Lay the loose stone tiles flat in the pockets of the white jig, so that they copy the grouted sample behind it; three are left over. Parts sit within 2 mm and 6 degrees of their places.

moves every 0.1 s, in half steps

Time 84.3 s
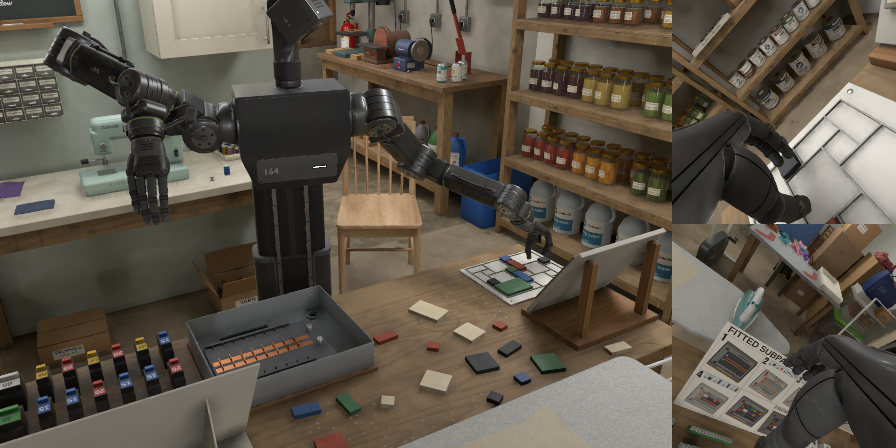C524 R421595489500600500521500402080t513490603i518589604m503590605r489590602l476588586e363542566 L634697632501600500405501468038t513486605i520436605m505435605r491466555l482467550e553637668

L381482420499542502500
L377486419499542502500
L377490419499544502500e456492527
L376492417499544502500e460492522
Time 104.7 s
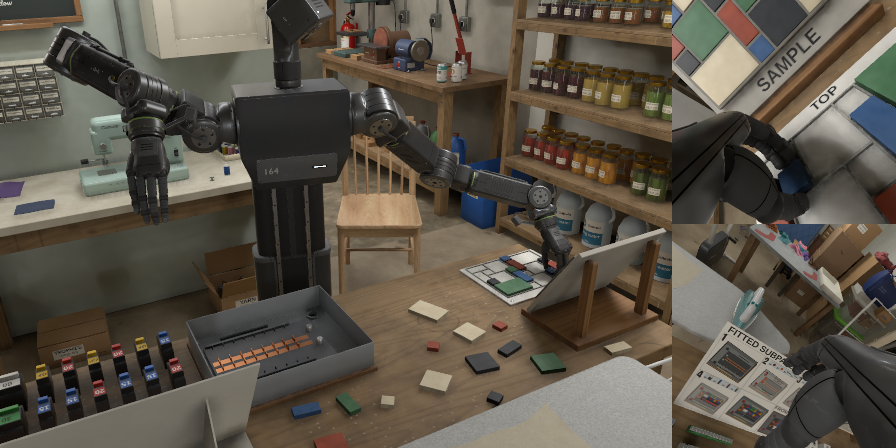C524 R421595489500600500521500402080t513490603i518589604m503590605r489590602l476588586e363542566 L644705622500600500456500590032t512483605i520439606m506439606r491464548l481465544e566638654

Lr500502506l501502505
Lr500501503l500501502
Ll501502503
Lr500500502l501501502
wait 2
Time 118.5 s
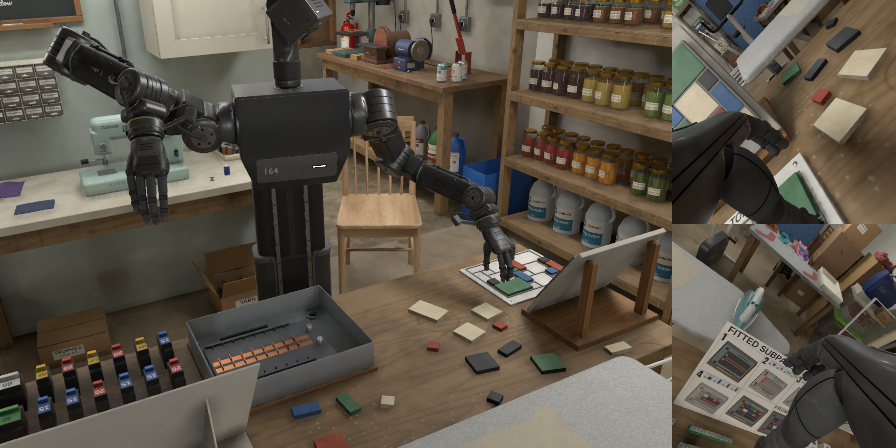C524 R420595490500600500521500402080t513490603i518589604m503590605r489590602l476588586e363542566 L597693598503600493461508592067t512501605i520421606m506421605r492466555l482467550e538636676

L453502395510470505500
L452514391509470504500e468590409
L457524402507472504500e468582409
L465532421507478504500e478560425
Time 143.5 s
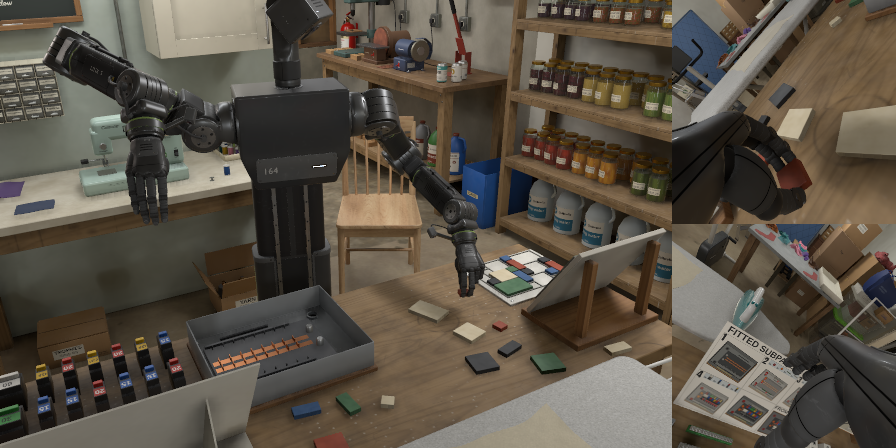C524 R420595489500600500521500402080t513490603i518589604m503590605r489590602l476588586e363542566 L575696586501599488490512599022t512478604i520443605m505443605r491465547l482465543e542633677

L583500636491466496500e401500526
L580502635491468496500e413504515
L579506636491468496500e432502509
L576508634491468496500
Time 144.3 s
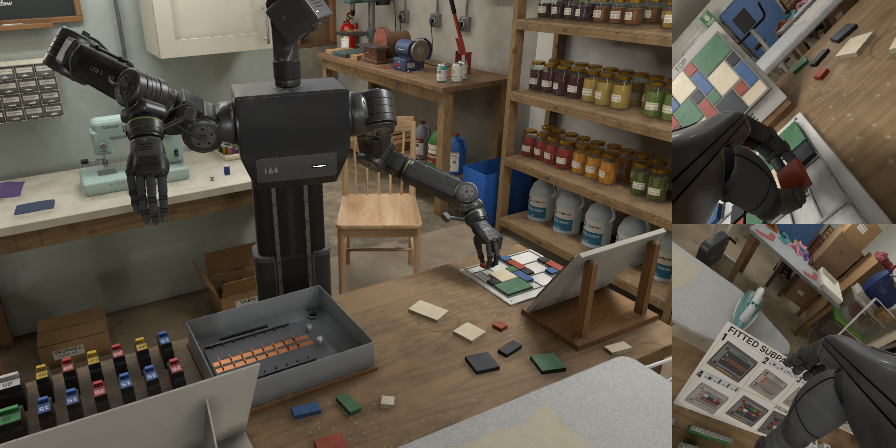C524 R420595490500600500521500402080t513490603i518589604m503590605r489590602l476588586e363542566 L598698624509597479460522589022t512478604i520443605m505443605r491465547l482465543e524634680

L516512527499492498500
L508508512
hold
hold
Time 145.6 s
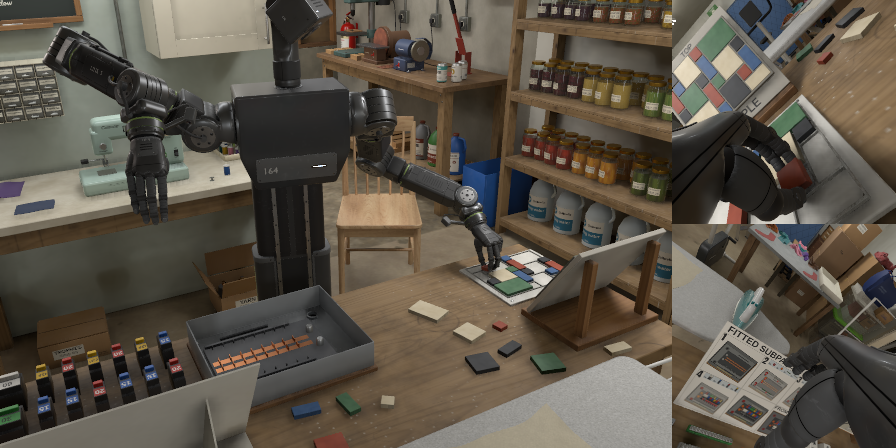C524 R420595490500600500521500402080t513490603i518589604m503590605r489590602l476588586e363542566 L600703627510597479457523587022t513478604i520443605m505443605r491464547l482465543e523636678

L500506500t500497500i500502500m500501500
Lt500501500i500499500m500499500
Lt500501500i500499500m500499500
Lt500501500i500498500m500498500
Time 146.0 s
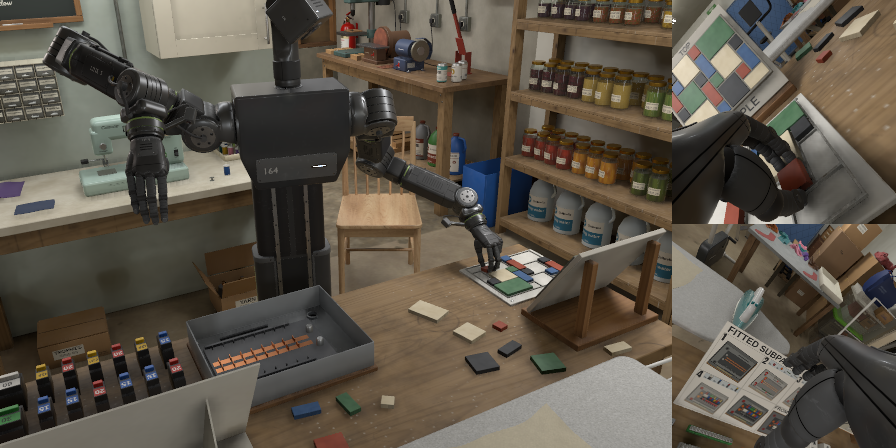C524 R420595490500600500521500402080t513490603i518589604m503590605r489590602l476588586e363542566 L600704627510597479457523587025t512480604i520442606m505442605r491464547l482465543e524637678

Lt500502500i500497500m500497500
Lt500503500i500496500
Lt500502500i500495500
hold
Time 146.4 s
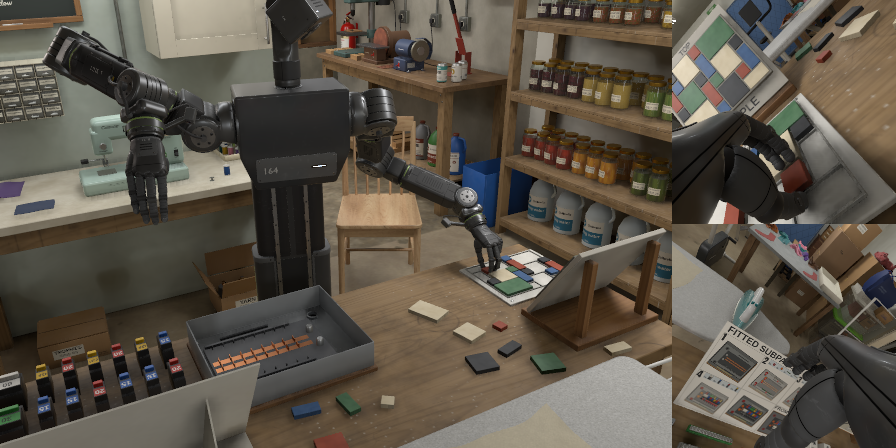C524 R420595490500600500521500402080t513490603i518589604m503590605r489590602l476588586e363542566 L600704627510597479457523587030t512482604i520439605m505440605r491464547l482465543e523637678

Li500499500m500499500
hold
Li500501500m500498500
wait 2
Lr500502502l500500502
L500498500r500502503l500501503
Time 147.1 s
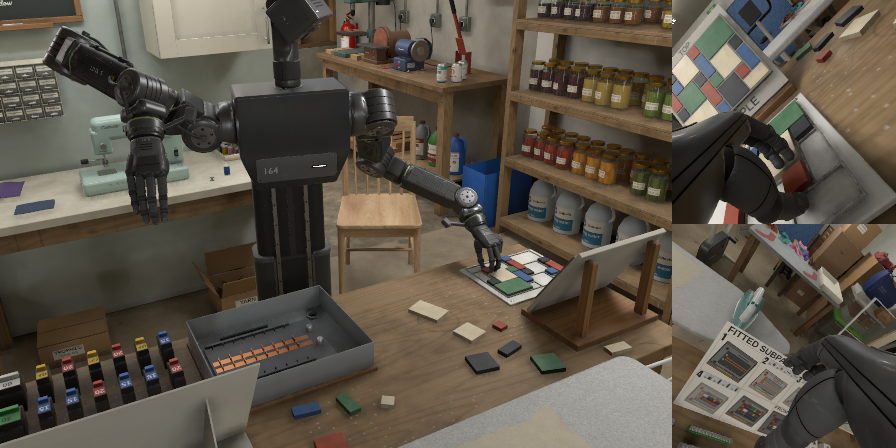C524 R420595489500600500521500402080t513490603i518589604m503590605r489590602l476588586e363542566 L600704627510597479457523587032t512483604i520438605m505438605r492465548l482465544e524637678

L498488501r500501506l500502505
L498476499r500501504
L486468481500506500500r500501503l500500502
L474466460500512500500t500503500i500497500m500498500r500500502l501500501
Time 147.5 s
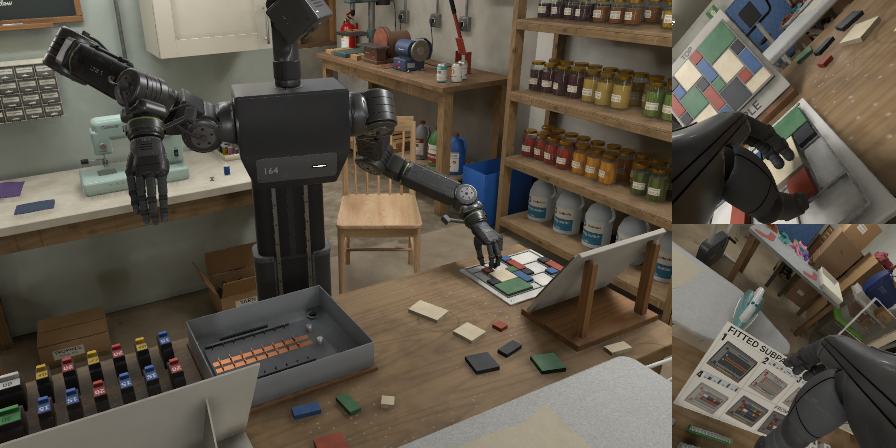C524 R420595490500600500521500402080t513490603i518589604m503590605r489590602l476588586e363542566 L599700626510597480458523588032t512483604i520438605m505438605r492467553l482467548e523635679

L454468428501522502500t500509500i500492500m500492500r500500502l501500501
L437472404502530501500t500514500i500487500m500487500
L426478386505536503500t501515500i500485500m500485500r500500501l500500501
L419482378505540503500l500500501
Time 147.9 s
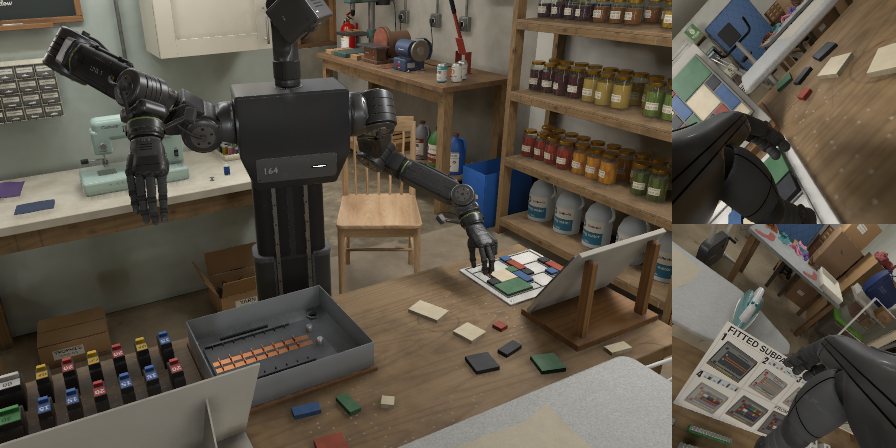C524 R420595490500600500521500402080t513490603i518589604m503590605r489590602l476588586e363542566 L589696611506598480472521594062t512497605i520423606m505423605r492466555l482467549e524633680

L417486376505540503500
L417488376504540501500t500502500e530532473
L414490375504540501500e526546461
L414492375504540501500e532552451
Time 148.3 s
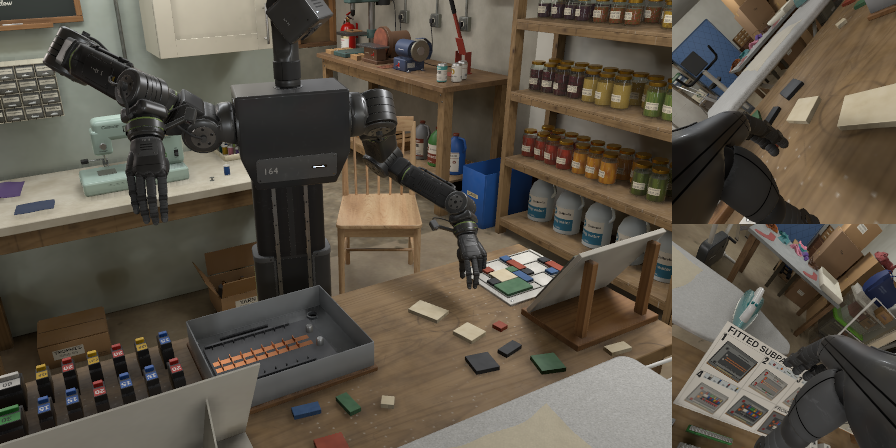C524 R420595489500600500521500402080t513490603i518589604m503590605r489590602l476588586e363542566 L576695592502598482493518598068t513501605i520420605m505420605r492466555l482467550e529636678

L415492377504540501500e540550445
L415494377504540501500
L415494377504540501500e562544432
L415496379504540499500
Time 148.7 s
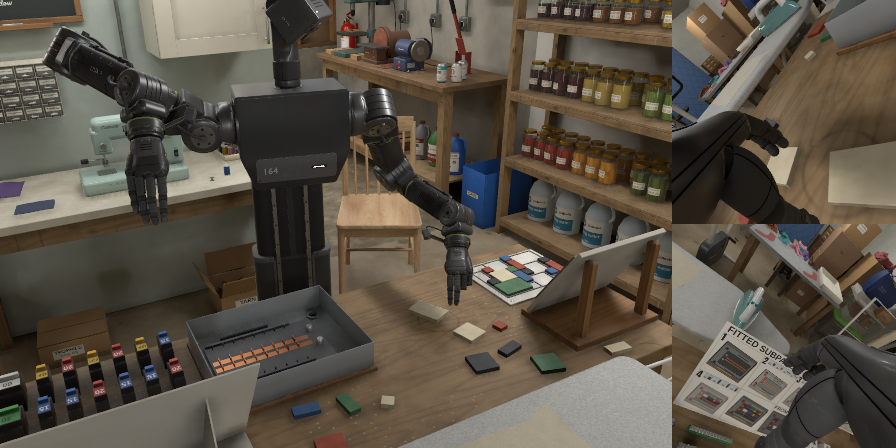C524 R420595489500600500521500402080t513490603i518589604m503590605r489590602l476588586e363542566 L563694572498599485514515598068t513501605i520420605m505420605r492466555l482467550e536644668

L413496379504540499500
L411496380504540499500
L409496380504540499500
L409496380504540499500
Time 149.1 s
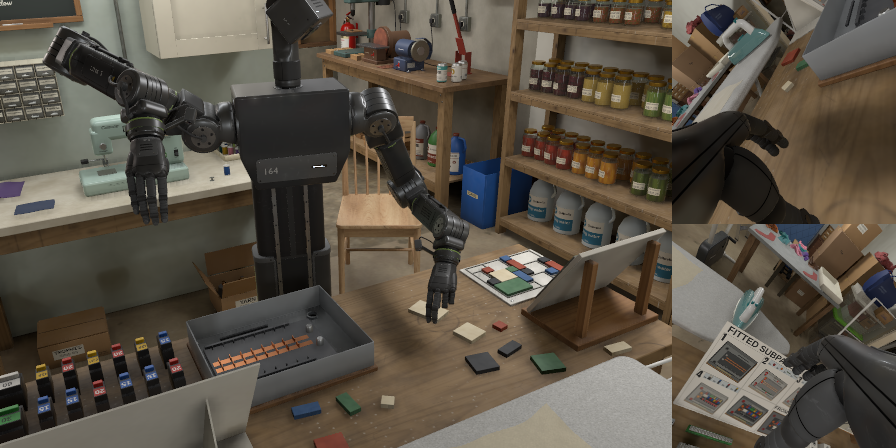C524 R420595489500600500521500402080t513490603i518589604m503590605r489590602l476588586e363542566 L549694553496599488534512593068t513501605i520420605m505420605r492466555l482467550e545652654

L408498383504540499500e526544368
L408498383504540499500e516540360
L406500383504540499500e504534355
L404500384503542497500e497526351
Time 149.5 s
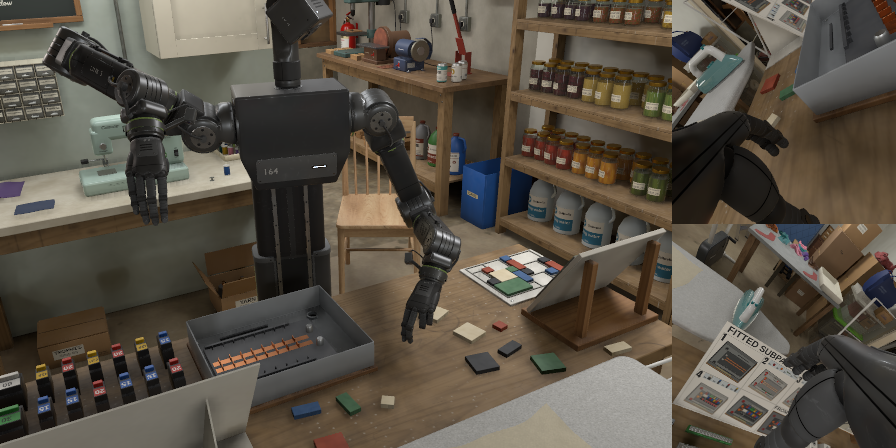C524 R420595489500600500521500402080t513490603i518589604m503590605r489590602l476588586e363542566 L535694535495600492554509584068t513501605i520420605m505420605r492466555l482467550e548659633

L402500385503542497500e492514348
L401500387503540497500e490502349
L399500388503540497500e485492348
L396502391503540497500e487478348
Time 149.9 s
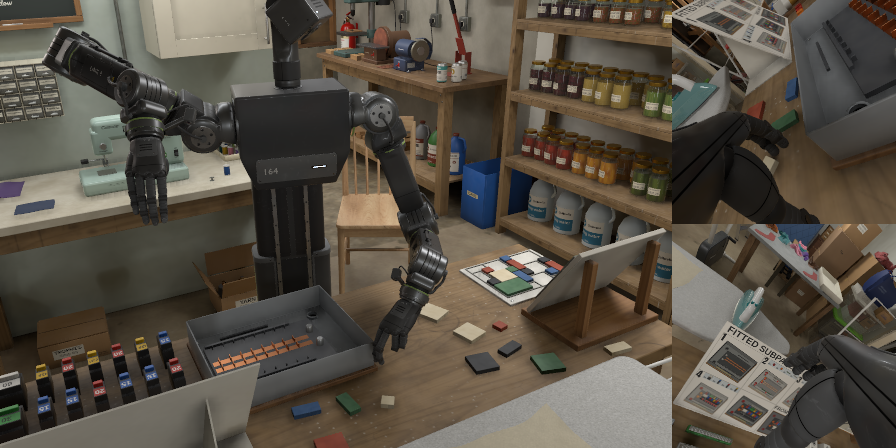C524 R420595489500600500521500402080t513490603i518589604m503590605r489590602l476588586e363542567 L519695517495600496571506570068t513501605i520420605m505420605r492466555l482467550e547660610

L394502393501540498500e475470349
L391504396501540498500e462462353
L388504401501540496500e455450353
L382506407501540496500e452436354
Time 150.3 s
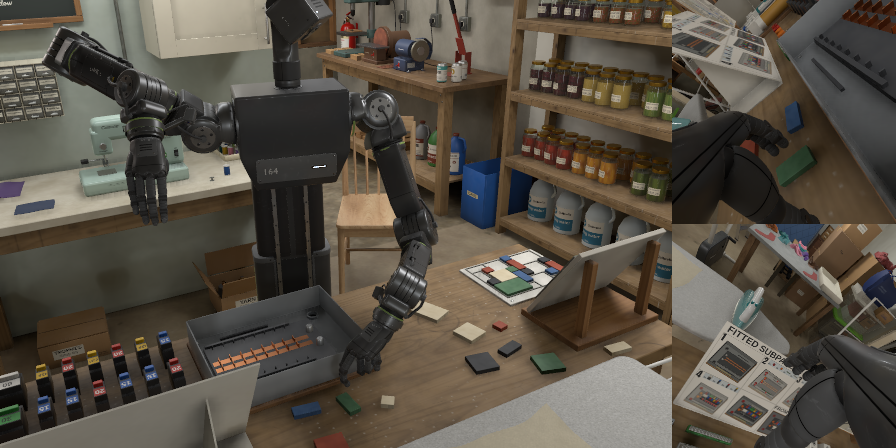C524 R420595489500600500521500402080t513490603i518589604m503590605r489590602l476588586e363542567 L502696501497600499584504554068t513501605i520420605m505420605r492466555l482467550e542655587

L378508416501540496500e434432363
L376512432501538496500e411430378
L383514457501534496500e405442409
L395512482499530496500e419454436
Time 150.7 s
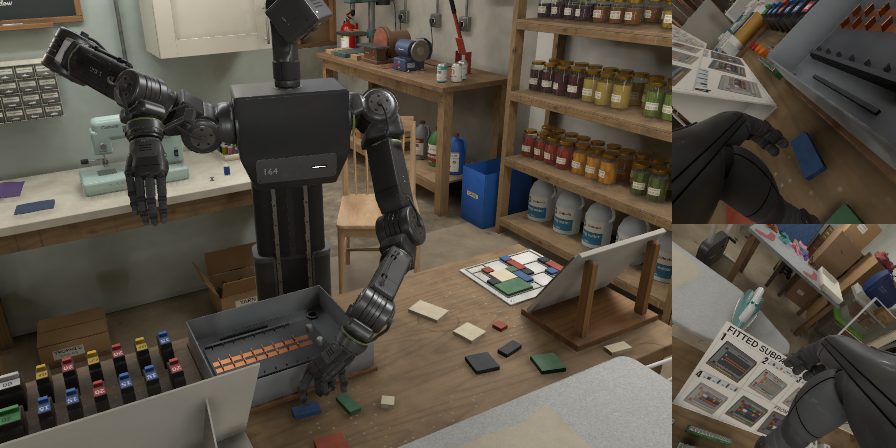C524 R420595489500600500521500402080t513490603i518589604m503590605r489590602l476588586e363542567 L483699490499600501593501536068t513501605i520420605m505420605r492466555l482467550e531645567

L421510502499522498500e448472463
L448508513498516499500e472484481
L472504512e487492491
Le494496495
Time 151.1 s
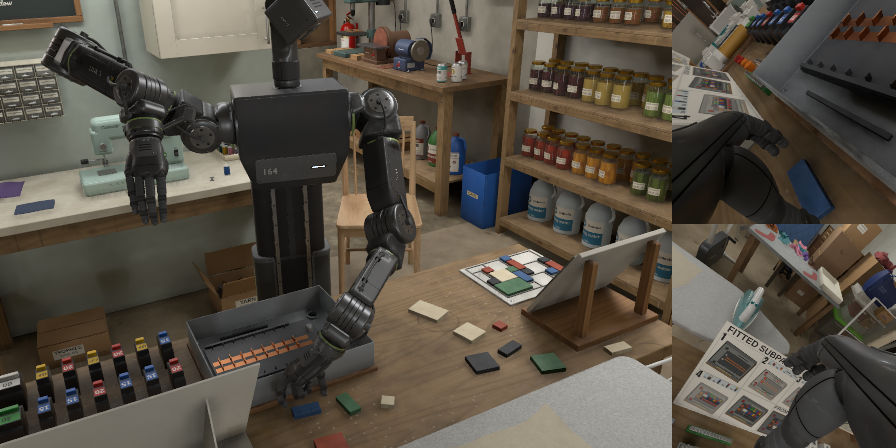C524 R420595489500600500521500402080t513490603i518589604m503590605r489590602l476588586e363542567 L475700491500600500596500527068t513501605i520420605m505420605r492466555l482467550e525642563

hold
hold
hold
L501498504
hold
